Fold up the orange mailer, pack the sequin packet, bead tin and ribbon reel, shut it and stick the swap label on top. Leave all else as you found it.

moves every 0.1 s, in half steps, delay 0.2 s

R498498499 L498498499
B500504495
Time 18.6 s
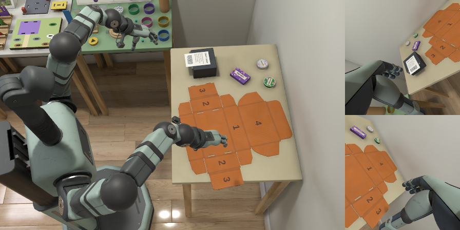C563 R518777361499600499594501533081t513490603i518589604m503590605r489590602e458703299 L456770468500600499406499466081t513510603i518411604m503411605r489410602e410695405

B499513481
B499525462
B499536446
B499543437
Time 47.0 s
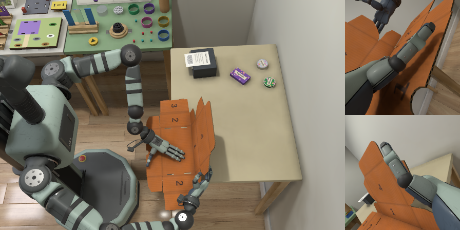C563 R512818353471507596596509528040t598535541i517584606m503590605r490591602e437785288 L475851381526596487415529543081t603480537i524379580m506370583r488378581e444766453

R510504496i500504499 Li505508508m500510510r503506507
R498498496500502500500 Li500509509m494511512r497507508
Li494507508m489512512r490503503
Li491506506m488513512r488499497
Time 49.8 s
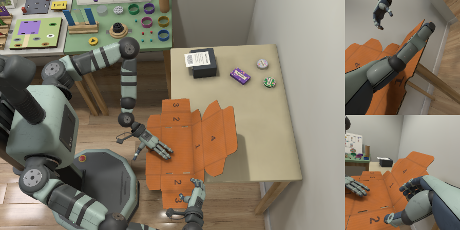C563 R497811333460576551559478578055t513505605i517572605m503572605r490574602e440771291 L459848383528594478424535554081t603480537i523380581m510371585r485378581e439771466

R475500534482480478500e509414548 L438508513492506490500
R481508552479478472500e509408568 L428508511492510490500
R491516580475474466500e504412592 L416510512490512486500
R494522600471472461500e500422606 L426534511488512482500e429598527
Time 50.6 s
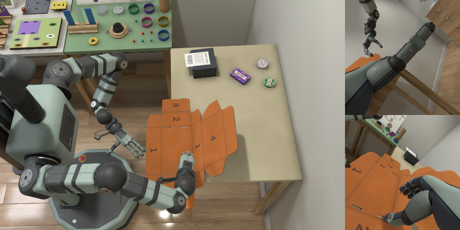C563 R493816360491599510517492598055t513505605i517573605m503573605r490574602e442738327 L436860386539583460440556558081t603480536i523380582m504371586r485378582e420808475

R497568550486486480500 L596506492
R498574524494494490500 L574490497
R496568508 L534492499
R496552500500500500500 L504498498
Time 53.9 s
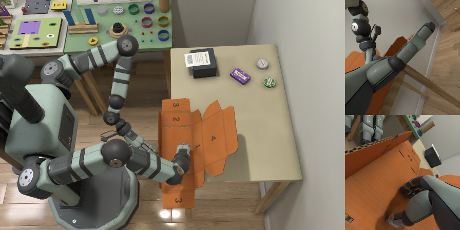C563 R493839372508600500504500600055t512506604i517573605m503573605r490574602e444748342 L449839380521596484421526556081t603480536i523380582m503369584r486376578e442756455

Rt503499500 L548498503512478518500r493505506
L540502505510482518500m500499498r497505506
Rt501502500i501500500m500499500 L510508506502496506500m500497496r501504506
R492522500t501508500i500496500m500498500 L470512507492514490500r505503504
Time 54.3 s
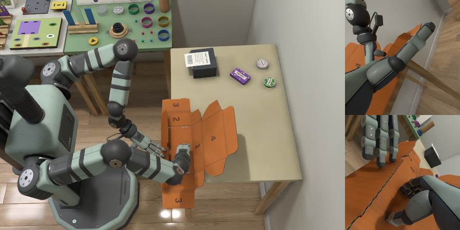C563 R493838372508600499504500600054t512507605i517573606m503573605r490574602e444748342 L456838380513599493413514547081t603480536i523380582m504372587r481379582e443749445

L444516511486524480500r508501502
Rt501505500i500497500 L452518515488520484500r510499499e488582600
Rt501504500 L466522515492514492500r508496495e476586598
Rt501503500i501498500m500501500e504514502 L472522513496512496500r503496494e466592587
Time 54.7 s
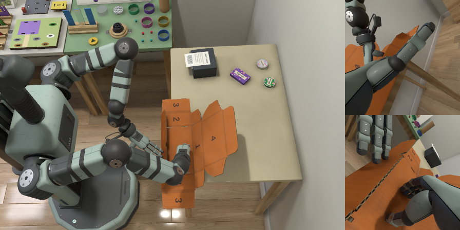C563 R493839372508600499504500600053t512507604i517573605m503571605r490574602e444748342 L450840381519597487420523555081t603480536i523380582m504371585r487381586e441759457

Rt501502500i501499500 L474520516496514494500r496496494e463588571
Rt501501500 L474520516496514494500r494499499
Rt501500500 L482514514496510494500r494501501
L492506506498506496500
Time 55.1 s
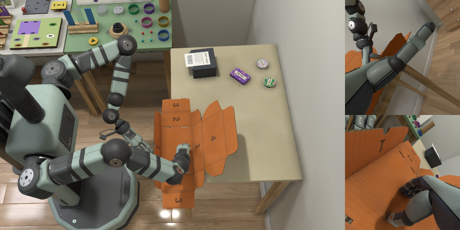C563 R493839372508600499504501600052t512507604i516572605m503572605r490574602e443748342 L443845384521596481427529562081t603480536i523380582m504370585r489376579e435776472

hold
Ri501501501m500501500
hold
hold
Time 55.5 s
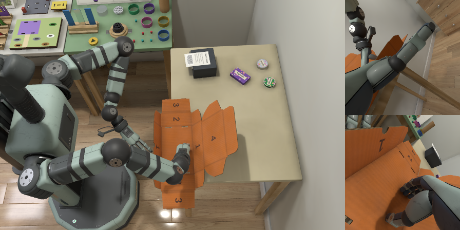C563 R493839372508600499504500600053t512507604i516572605m503572605r490574602e443748342 L442846385523595479429531564081t603480536i523380582m504370585r485378582e432780475

R498520494 L520462506492496504500t497507513i498512512m499515513r503519515e504426500
R500522492t501499500 L540424515486490510500t484518536i495542524m499545520r504537521e500360504
R504522490 L552406527484486514500t462523552i495544521m500546517r504537517e478338512
R506522488 L551410537484486516500t438517552i497536511m500537505r502527507e452362525
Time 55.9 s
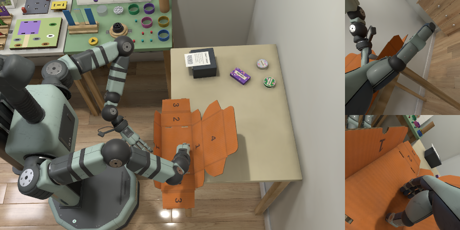C563 R493839372508600500504500600053t513507604i517572605m503573605r490574602e444748342 L446838386521594475427532560081t600487550i521392594m503386600r488395595e433767475

R508522488 L553424559482484516500t423503535i499519502r500515501
R510522488 L553438577482484516500i500506501m500508500r500510500
L550454593482486516500i500504500m500505500r500506500
L548462599482488516500t490494500i500502500m500505500r500506500
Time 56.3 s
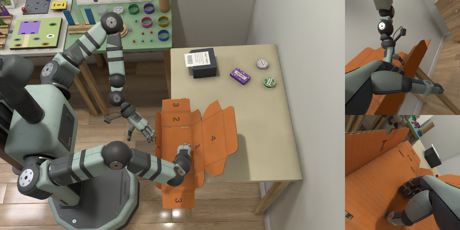C563 R494839371507600500503500600052t516509604i518575605m503573605r490574602e444750340 L456822398514593465418531548063t522501604i517429605m503422605r490424602e419747485

L546468599484488516500t498492500m500505500r500505500
L546468599484486514500t500496500m500505500
L554474595482486514500t500495500m500504500
L564484589482486516500t500498500i500502500m500501500
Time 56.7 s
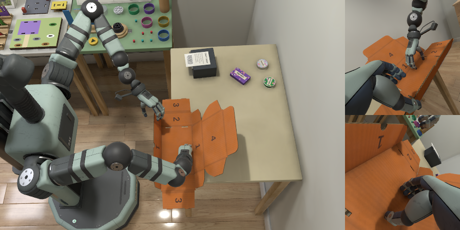C563 R495839371507600500503500600053t515508604i518575605m503573605r490574602e445750340 L464815415508589455412527538052t513494605i517431605m503428605r490430602e399750499

L581502569482486516500t500488500i500507500m500503500
L595516552480486516500t500498500i501500500m500501500
L603526534480486516500i500498500
L606532520482484516500
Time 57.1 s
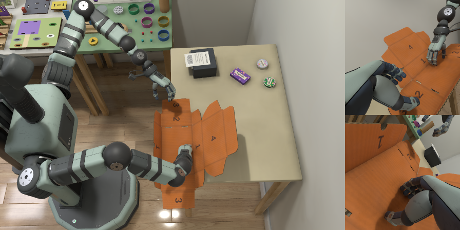C563 R495839371507600500503500600053t515508604i518575605m503573605r490574602e445750340 L478813432504583444406522525042t513488605i517435605m503431605r490431602e400752499

L606534504482484516500
L606536494480484514500
L606538488480484514500
L604538486482486514500
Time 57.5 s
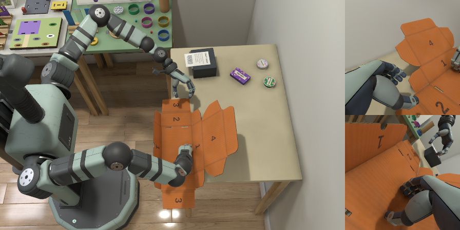C563 R495839371507600500503500600053t515508604i518575605m503573605r490574602e445750340 L503821436501573432401512510046t513490605i517432605m503431605r490431602e418756489

L602536484482486516500
L598536484482484514500
L568526489488488510500
hold
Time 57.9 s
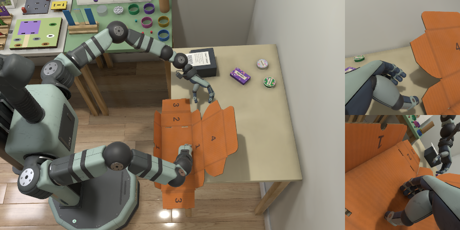C563 R495839371507600500503500600053t515508604i518575605m503573605r490574602e445750340 L521827433500564424400502502046t513490604i517432605m503431605r490431602e433770475

hold
L500498502500498498500
L502500500
L502502496
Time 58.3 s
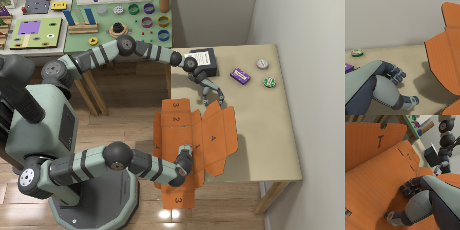C563 R495839371507600500503500600053t515508604i518575605m503573605r490574602e445750340 L527829432501561421400499498046t513490604i517432605m503431605r490431602e435774471

L492508482496500500500
L483518466492500500500
L479522462490500500500
L481518464492500500500
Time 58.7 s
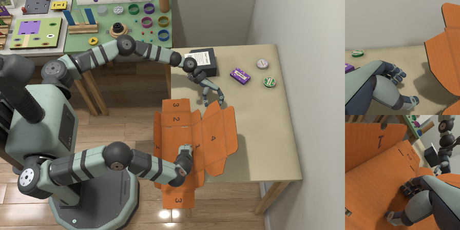C563 R495839371507600500503500600053t515508604i518575605m503573605r490574602e445750340 L526830430502560420400500497046t513490604i517432605m503431605r490431602e435774472

L468510475490500500500
L452504489484500500500
L442502495480500500500e463512545
L442502489478500500500
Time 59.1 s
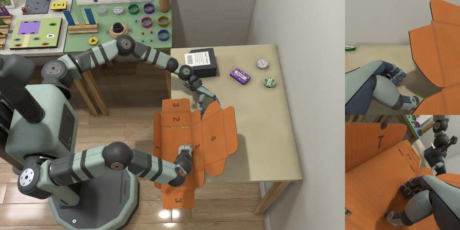C563 R495839371507600500503500600053t515508604i518575605m503573605r490574602e445750340 L520833424503554416400500497046t513490605i517432605m503431605r490431602e432775476

L452502473478500500500
L465502455476500500500
L481500444480500500500
L493502438488500500500
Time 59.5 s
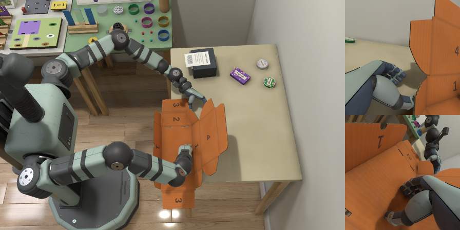C563 R495839371507600500503500600053t515508604i518575605m503573605r490574602e445750340 L509833421503540408400500497045t512489604i517432605m503431605r490431602e426779482

L501502434494500500500t501502500
L503502436496502500500
L501502454500512488500
L496502476505524472500
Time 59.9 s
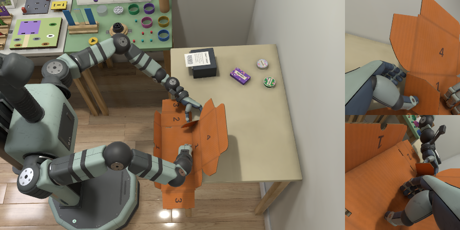C563 R495839371507600500503500600053t515508604i518575605m503573605r490574602e445750340 L507832407503531405400500497047t513491604i517432605m503431605r490431602e429782478

L490502488507534462500
L486502488507536460500
L486502488507536460500t499499500
L486502488509536458500
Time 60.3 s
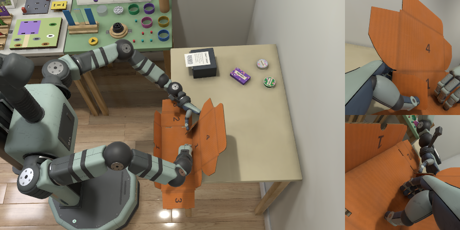C563 R495839371507600500503500600053t515508604i518575605m503573605r490574602e445750340 L506833404492534406403520515047t513491604i517432605m503431605r490431602e432788472

L484504486509538458500
L482504486509536460500t499499500
L486514488507526472500
L490526492i501501500
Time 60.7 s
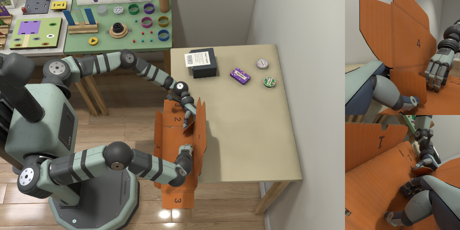C563 R495839371507600500504500600054t516507604i517574605m503573605r490574602e445749340 L502834402480543412420545540047t513491604i517431605m503431605r490431602e434796463

L492530494t500498500e496528486
L492530494t498500500i501504500
L492532492i501505500
Li500506500
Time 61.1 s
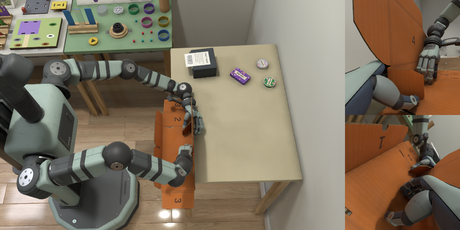C563 R495839371508600499504500600053t514508604i516575605m503573605r490574602e445750340 L501836402478547414428552547047t515489604i518427605m503431605r490431602e434801460

Lt496502500i500507500
Lt495502500i500508500
R504520496 Lt494503500i500509500
R502510494 L494526492
R500498492 L494524492t493504500i500510500
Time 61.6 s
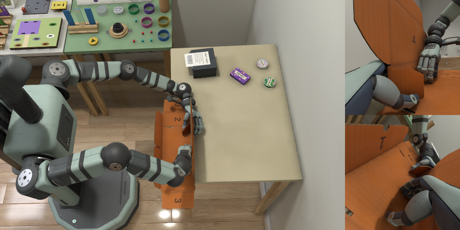C563 R495839371508600499504500600053t514508604i516575605m503573605r490574602e445750340 L501836402479547414428552546046t515488604i518428605m503431605r490431602e434801459

R496476484498500502500 L494520492t493505500i499511500
R492452474 L494516492t492505500
R483440454 Lt491505500i499510499
R475440434t500499500 Lt490506500i500510499
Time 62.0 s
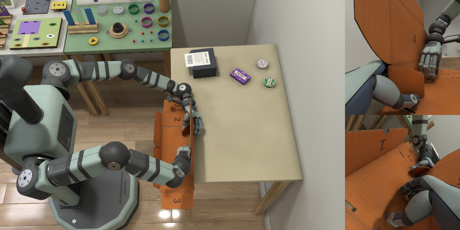C563 R492832366508600498504502600054t513506604i517573606m503573605r490574602e443745340 L501836401477546414428551547044t516488604i517430606m503431605r490431602e434800460

R473450422502502504500
R477458418506506506500 Lt489506499
R487474432516518516500 Lt488506499
R497488448526532526500 Lt487507499
